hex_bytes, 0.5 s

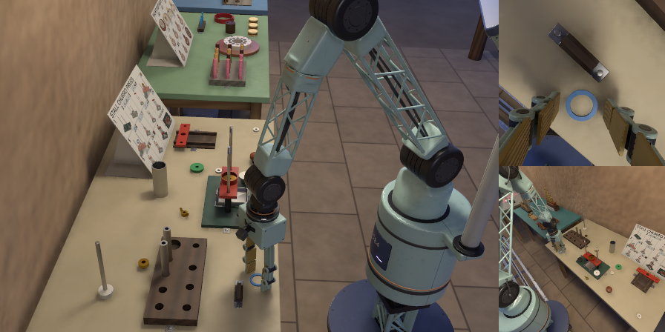R 69 1161 1106, 0 100 0, -56 0 83, 70. Base. Camera 1185, 2 57 82, 100 -4 0

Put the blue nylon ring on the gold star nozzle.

802801805800800800D49800800800
